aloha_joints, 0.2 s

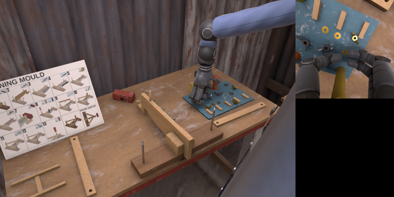R joints 80 59 -104 88 -67 -5 16, 736 -532 842, 0 0 -100, -22 98 0, 14, tips 0 -19 159, 15 17 160, -15 17 160. Torso joints 831. Base. Camera 58 247 1593, 67 -45 -59, -58 -82 -3
[1.393, 1.038, -1.812, 1.542, -1.177, -0.083, 0.281, 0.09, 0.000, -0.019, 0.159, 0.015, 0.017, 0.160, -0.015, 0.017, 0.160, 0.831, 0.000, 0.000, 0.000]

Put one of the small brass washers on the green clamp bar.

[1.377, 1.032, -1.814, 1.535, -1.160, -0.097, 0.271, 0.09, 0.000, -0.019, 0.159, 0.015, 0.017, 0.160, -0.015, 0.017, 0.160, 0.831, 0.000, 0.000, 0.000]
